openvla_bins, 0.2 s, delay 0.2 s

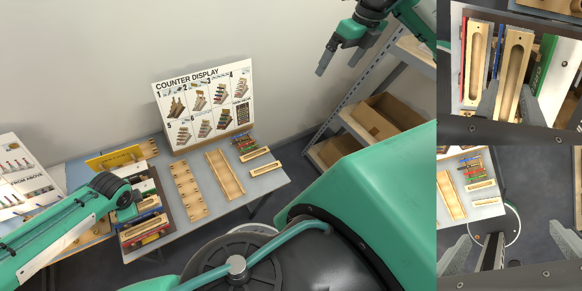R 335 -223 557, -5 55 83, 92 -30 25, 110. L -274 202 643, -9 47 88, -43 -81 39, 31. Base. Camera 1580, 5 -55 -83

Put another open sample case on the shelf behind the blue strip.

128 128 128 128 128 128 255 128 130 132 128 128 128 64 128 128 128
